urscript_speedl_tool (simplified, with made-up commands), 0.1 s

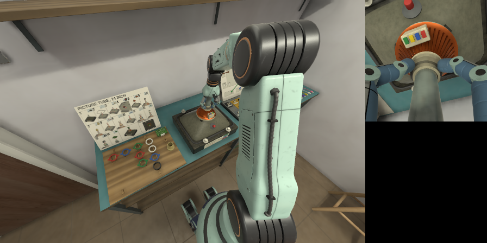R 153 510 546, 0 100 0, -93 0 37, 37, tips 0 -26 145, 22 13 145, -24 14 145. Base. Camera 738, 0 77 63, 100 0 0

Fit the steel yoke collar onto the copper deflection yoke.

speedl(in_tool([0.000, 0.000, 0.000, 0.00, 0.00, 0.00]), a=5)
rq_move(215)
set_thumb([0.000, 0.000, 0.000])
set_index([0.000, 0.000, 0.000])
set_middle([0.000, 0.000, 0.000])
set_base([0.000, 0.000, 0.00])
